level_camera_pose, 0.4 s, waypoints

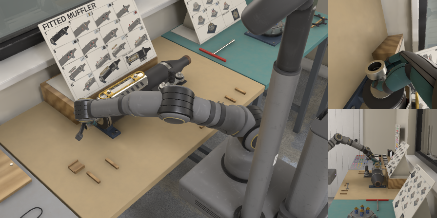R -255 942 1016, 34 86 38, -74 0 67, 23, tips 12 21 104, 19 56 105, 5 57 105. Base. Camera 1828, 0 66 75, 100 0 0
R436735504534586538426500567023t500500500i500500500m500500500 B500500500

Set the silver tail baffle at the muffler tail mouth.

R438735506534586538426500567008t502531487i498483494m500484493
